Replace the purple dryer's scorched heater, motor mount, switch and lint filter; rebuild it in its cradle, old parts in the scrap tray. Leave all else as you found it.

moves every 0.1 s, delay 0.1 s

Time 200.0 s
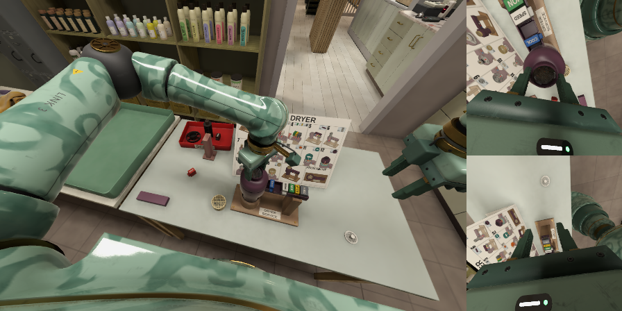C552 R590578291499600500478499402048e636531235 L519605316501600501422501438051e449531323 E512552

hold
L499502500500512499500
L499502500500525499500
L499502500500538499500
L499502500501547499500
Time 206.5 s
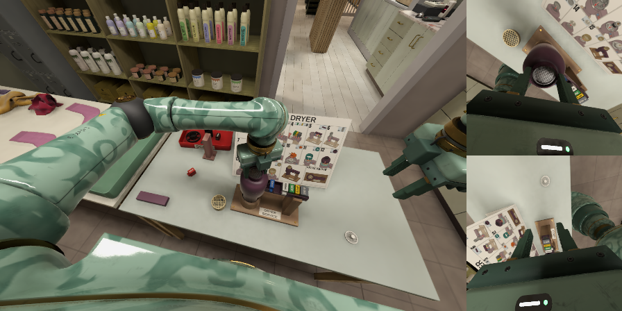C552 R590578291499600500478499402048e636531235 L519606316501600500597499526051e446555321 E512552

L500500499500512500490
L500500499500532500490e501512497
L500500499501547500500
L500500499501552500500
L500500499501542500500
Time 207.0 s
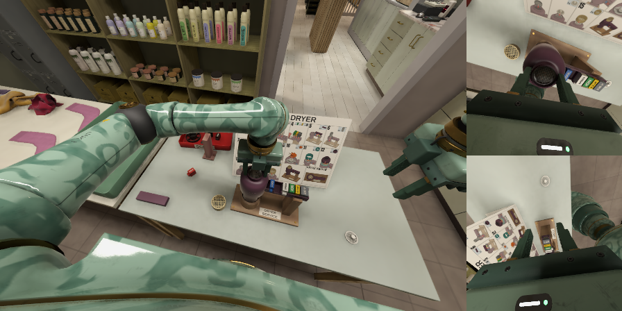C552 R590578291499600500478499402048e636531235 L519605316501600501597499477051e446558320 E512552

L500500500500521499500
hold
hold
L500500499
L500500499500505500500
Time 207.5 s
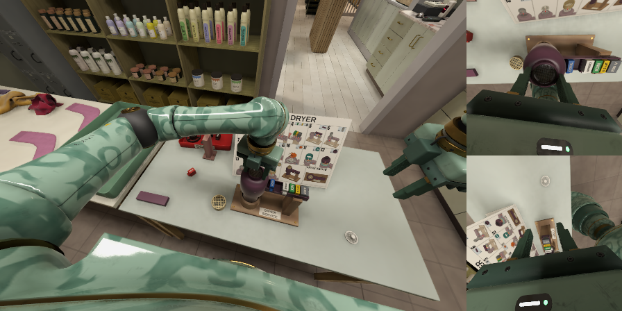C552 R590578291499600500478499402048e636531235 L519605316501600501588499453051e447561319 E512552

L500500499500509500500
L500500499500510500500
hold
hold
L501500500500523499500e501511496
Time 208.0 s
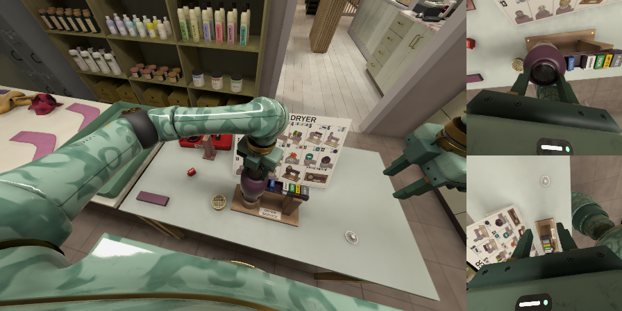C552 R590578291499600500478499402048e637531235 L518605316501600501583500445051e447561319 E512552

L501500500500544499500
L501500499501553500500
L501500498501551500500e505516493
L501500499501533500500
hold
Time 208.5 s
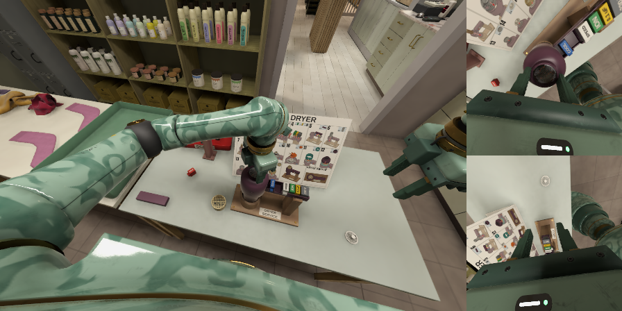C552 R590578291499600500478499402048e636531235 L519606316501600500524500403052e448568316 E512552

hold
L500500499500502500500
hold
L500500499500503500500
L500500499500506500500
L500500500500510500500
L500500500500508500500
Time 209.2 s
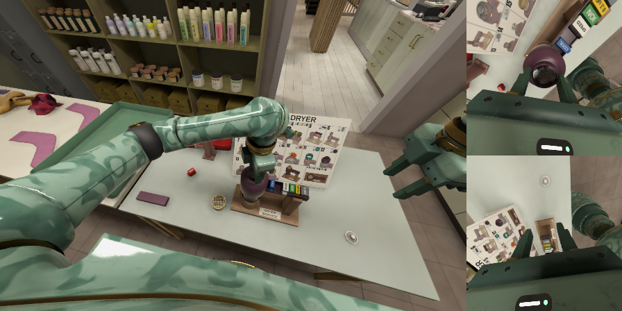C552 R590578291499600500478499402048e636531235 L519606316501600501519500402051e448569316 E512552

hold
hold
L500499500501522500500
L500499500501544500500
L500500499501553500500e505516491
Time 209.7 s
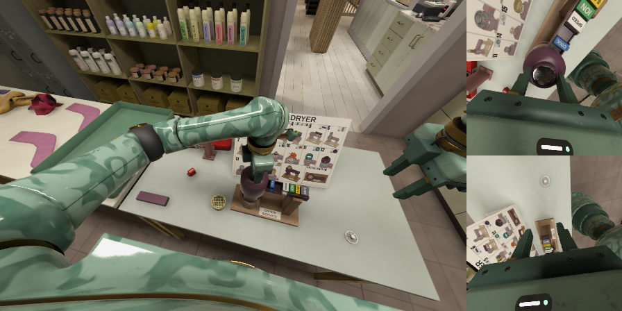C552 R590578291499600500478499402048e636531235 L519606316501600500493500400052e449571315 E512552

L500500499502551500500
L500500500501532500500
L500500500501514500500
hold
hold
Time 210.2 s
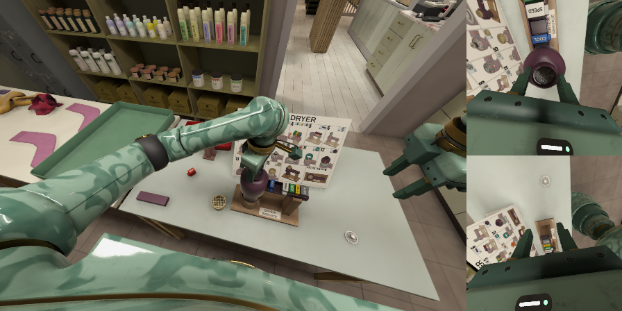C552 R590578291499600500478499402048e636531235 L519606316501600500440501420051e450575313 E512552

L500500500501501500519
hold
L500499500500500500500
hold
L499499500500498500500
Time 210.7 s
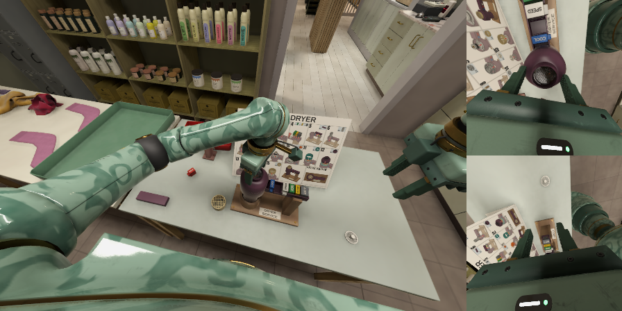C552 R590578291499600500478499402048e636531235 L519606316501600501440501420070e450575313 E512552

L499500500500488500500
L500500500500476500500
L500500500499463500500e497492504
L499500499499454500500
L499499499500449500500
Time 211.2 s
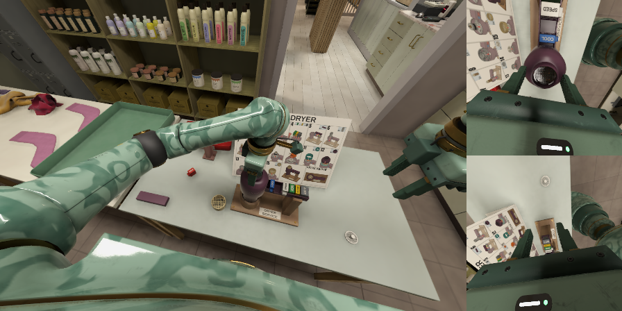C552 R590578291499600500478499402048e636531235 L519606316501600500477500403070e449571315 E512552

L500499499500448500500e496486507
L500500500499447499500
L499500500499447500500
L499499500499447500500
L500499499499447500500e498487505
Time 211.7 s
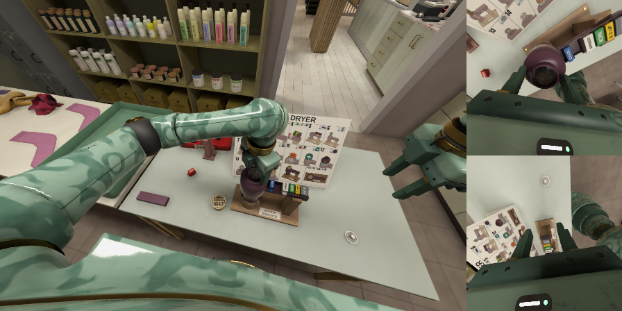C552 R590578291499600500478499402048e636531235 L519606316501600501560500420070e447565318 E512552

L500500499499448500500
L500500499499450500500
L500499500500458500500
L499499500500468500500
L499500500500482500500
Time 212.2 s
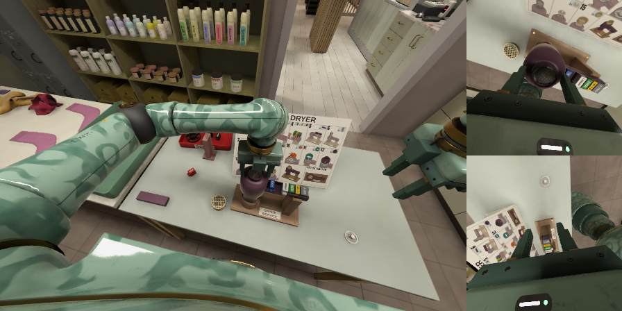C552 R590578291499600500478499402048e636531235 L519606316501600501600499503070e446556321 E512552

L500500499500494500460
L500500499500500500460
L500499499500501500460
L500499500500500500490
L500499500500504500490
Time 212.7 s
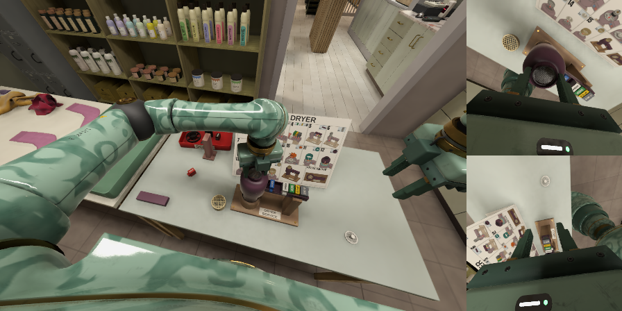C552 R590578291499600500478499402048e636531235 L519606316501600501599499514050e446556321 E512552

L500499500500522500490e500510498
L500499499500541500500
L500500498500552500500
L500500499501551499500
L500500500501532498500
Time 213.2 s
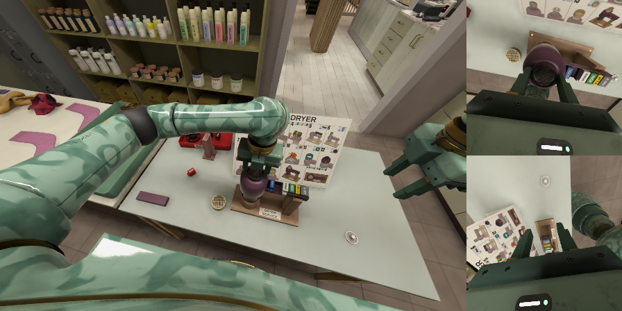C552 R590578291499600500478499402048e636531235 L519606316500600500594500466051e447559320 E512552

L500500499500514499500
hold
L500500499500502500500
hold
L500500499500505500500
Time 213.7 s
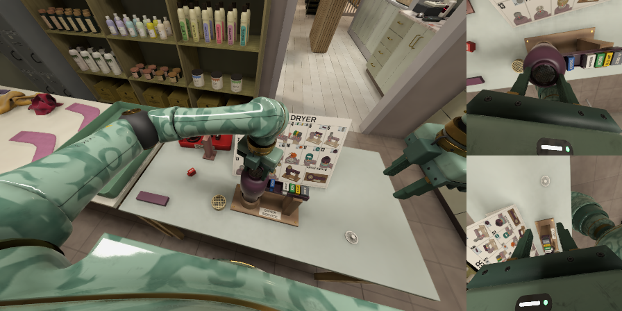C552 R590578291499600500478499402048e636531235 L519606316501600501581500442051e447562319 E512552

L500500499500522500500e501509496
L500500499500541500500
L501500499501551500500
L501500499501552500490
L501500500501533500490
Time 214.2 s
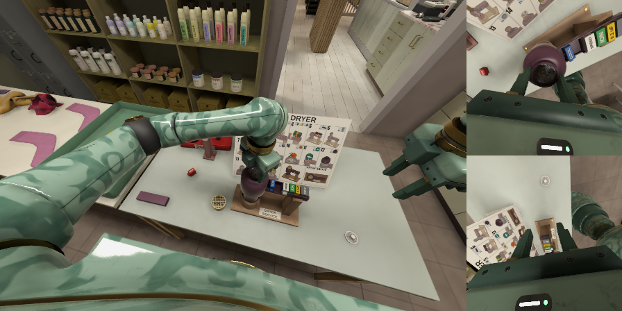C552 R590578291499600500478499402048e637531235 L519606316501600501537500407051e448567317 E512552

L500500499500514500490
hold
hold
hold
hold
L500500500500522500500e502510495
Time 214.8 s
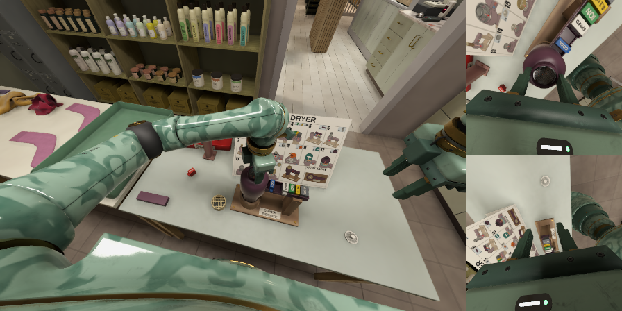C552 R590578291499600500478499402048e636531235 L519606316501600501518500402051e448568316 E512552

L500500500501544500500
L500500500501553500500
L500500499501551500490
L500500500501533500490e504511494
L500499500501514500490
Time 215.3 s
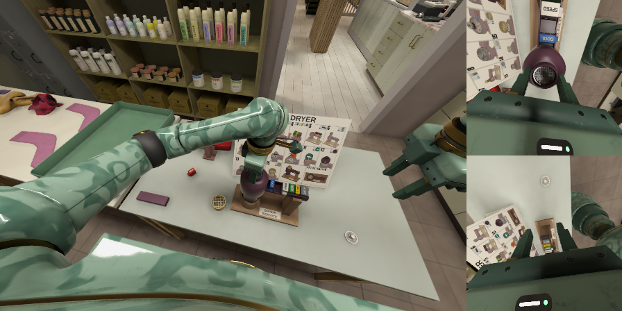C552 R590578291499600500478499402048e636531235 L519606316501600500454500411052e449574314 E512552

hold
hold
hold
hold
L500499500500501500519
hold
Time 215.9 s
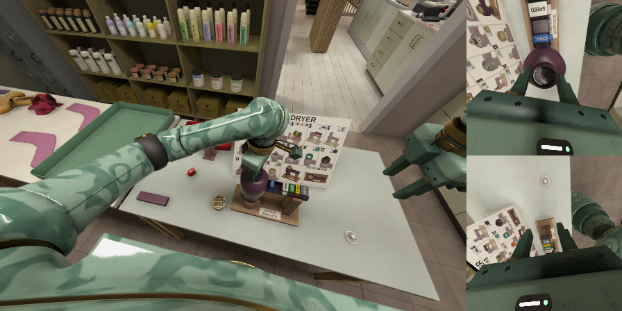C552 R590578291499600500478499402048e636531235 L519606316501600500444501417051e450575313 E512552

hold
hold
L500500499501493500500
L500500499500482500500
L499500500500469500500
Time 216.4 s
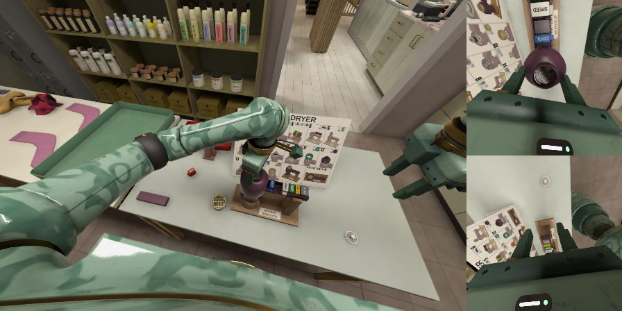C552 R590578291499600500478499402048e636531235 L519606316501600501450501414070e450574313 E512552

L499500500499458500500e495490506
L499499500499451499500
L500499499499449500500
L500500499499447500500e497486506
L500500500500446500500
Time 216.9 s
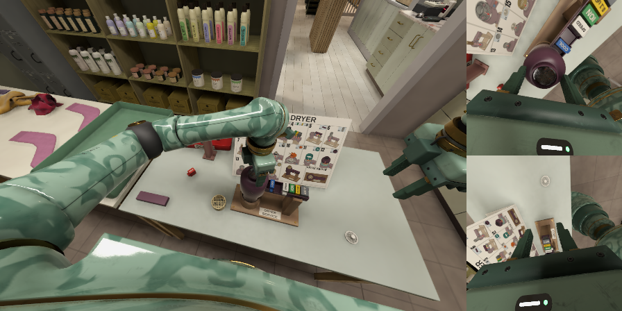C552 R590578291499600500478499402048e636531235 L519606316501600500539500408070e448567317 E512552

L499500500500446500500
L499499499499447500500e497485506
L500499499499448500500
L500499499499449500500
L500500500499453500500e498490503
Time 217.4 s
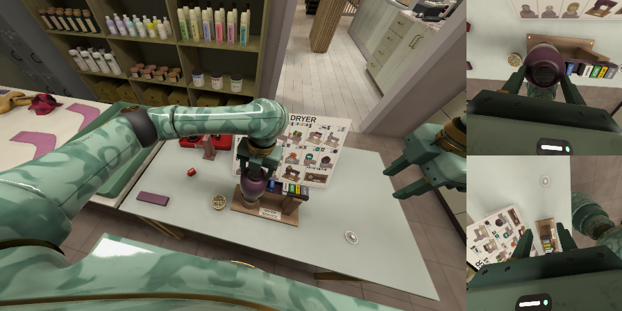C552 R590578291499600500478499402048e636531235 L519606316501600500598499480070e446558320 E512552

L499500500500462500500
L499500500500475500500
hold
L500499500500498500460
L500499499500500500460
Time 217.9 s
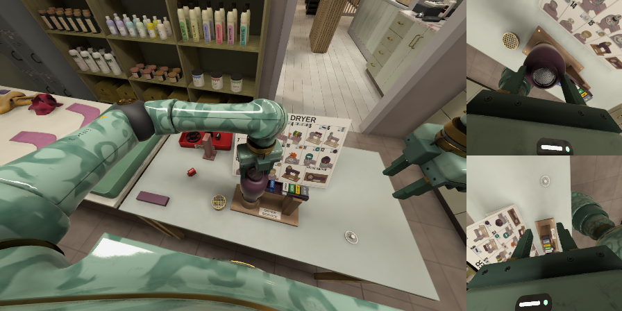C552 R590578291499600500478499402048e636531235 L519606316501600501598499519070e446556321 E512552

L500499499500500500460
L500500499500500500490
L500500499500512500490
L500500499500532500490
L500500500500547500500
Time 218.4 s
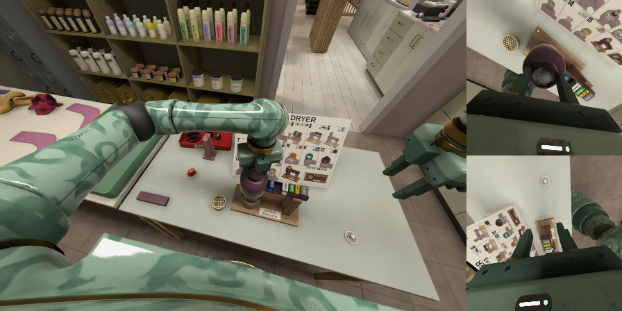C552 R590578291499600500478499402048e636531235 L519606316501600500600499507051e446556321 E512552

L500500500501553499500e500518495
L500500500501543498500
L500500499500522499500
L500500499500508499500
hold
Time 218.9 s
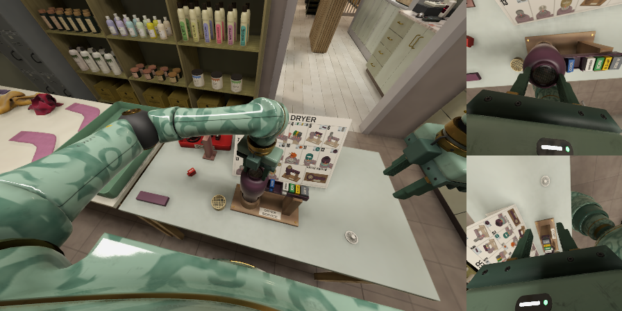C552 R590578291499600500478499402048e636531235 L519606316501600501584500447051e447562319 E512552

hold
L500500499500506500500
L500500499500511500500
hold
hold
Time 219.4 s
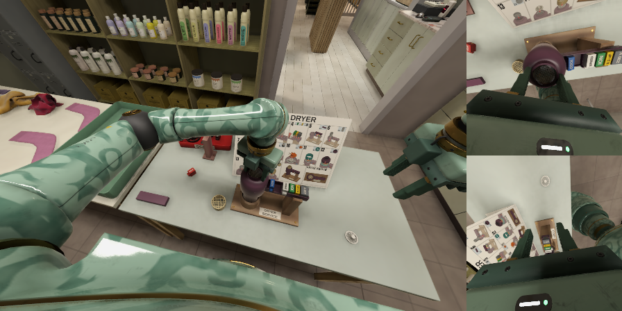C552 R590578291499600500478499402048e636531235 L518606316501600501580500440051e447562319 E512552

hold
L501500500500523500500
L501500500500544500500
L500500499500553500500e503517492
L500500498501551500500
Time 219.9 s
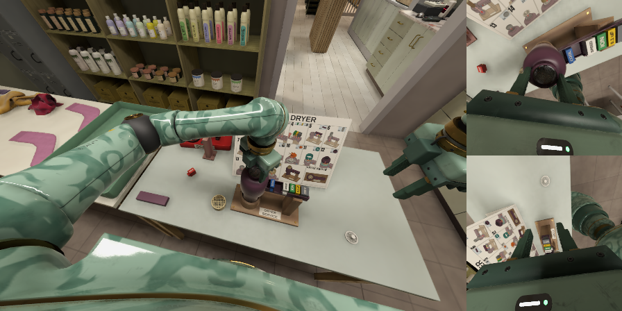C552 R590578291499600500478499402048e636531235 L519606316501600500542500409051e448566317 E512552

L500500499501533500490
L500500499501514500490
L500500500500504500490
L500500500500501500500
hold
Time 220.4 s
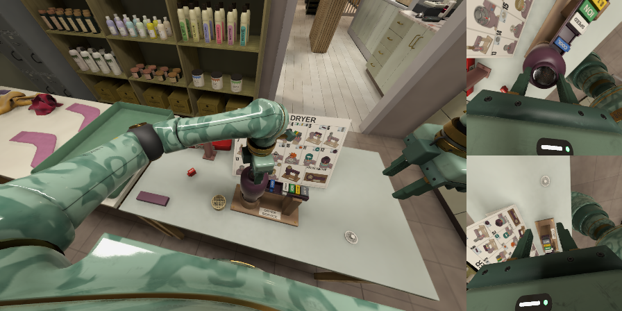C552 R590578291499600500478499402048e636531235 L519607316501600500514500401050e448569316 E512552

hold
hold
L500500500500521500500
L500500500501543500500
L500500500501552500500e505517492
L500500499501551500500
